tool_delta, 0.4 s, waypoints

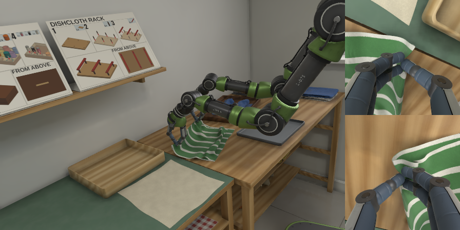R 70 563 1413, -10 99 7, 86 12 -49, 0, tips 0 -5 146, 12 7 147, -12 6 148. L -48 566 1152, -11 99 5, -91 -13 40, 0, tips 0 6 145, 12 -5 146, -12 -5 146. Base. Camera 635, -4 35 94, 99 12 0

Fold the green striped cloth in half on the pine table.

R500502489505500501500t500519490i500485493m500484493 L500501490495500500500t500484492i500512495m500513495 B500500500
